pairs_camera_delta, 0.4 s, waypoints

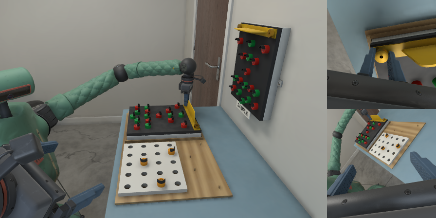R -157 102 381, 34 2 94, 78 55 -29, 110. L 131 -36 1258, 0 91 42, -30 40 -87, 24. Base. Camera 561, 1 -91 -41

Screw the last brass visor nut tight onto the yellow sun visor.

R: position x=+0 y=+0 z=+0 | L: position x=-2 y=+1 z=+0 rotation rx=-0.1 ry=-25.7 rz=-11.4 grip=+12 | base forward=+0 left=+0 turn_left=+0.0
